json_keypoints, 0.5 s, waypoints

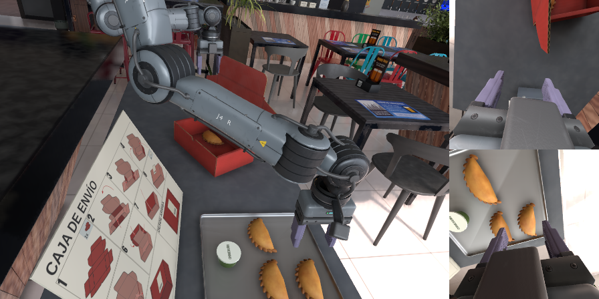R 316 -645 116, 7 -3 -100, 87 -49 7, 66. L 488 125 217, 1 -8 -100, -97 24 -3, 74. Base. Camera -92 -827 566, 51 67 -55, 84 -53 12
{"right": {"points": [307.5, -642.1, 235.6, 278.5, -624.1, 112.7, 353.5, -666.5, 119.2]}, "left": {"points": [487.2, 135.1, 336.5, 442.6, 136.8, 215.6, 533.5, 114.2, 218.1]}, "base": [0.0, 0.0, 0.000]}

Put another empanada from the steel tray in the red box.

{"right": {"points": [301.7, -669.5, 185.8, 272.7, -650.9, 63.0, 345.1, -697.7, 69.2]}, "left": {"points": [487.6, 135.5, 336.6, 442.9, 137.2, 215.8, 533.8, 114.7, 218.2]}, "base": [-0.1, 0.0, 0.000]}
